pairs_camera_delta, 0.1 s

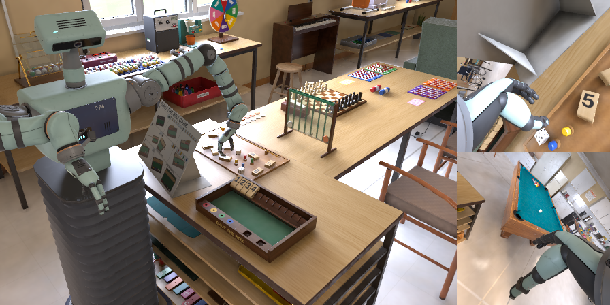R -337 122 970, -1 87 50, 69 37 -63, 81, tips 13 -10 103, 20 89 104, 5 90 105. L -5 -5 1772, 20 83 52, 75 -47 47, 37, tips 13 -15 105, 20 -64 105, 6 -65 105. Base. Camera 973, 1 -87 -50

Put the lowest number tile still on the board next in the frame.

R: position x=+0 y=-1 z=+1 thumb thumb_x=+0 thumb_y=+0 thumb_z=+0 index index_x=+0 index_y=+0 index_z=+0 middle middle_x=+0 middle_y=+0 middle_z=+0 | L: position x=-17 y=-12 z=+55 rotation rx=-7.2 ry=-14.7 rz=-6.6 grip=-1 thumb thumb_x=+0 thumb_y=+0 thumb_z=+0 index index_x=+0 index_y=+0 index_z=+0 | base forward=+0 left=+0 turn_left=+0.0
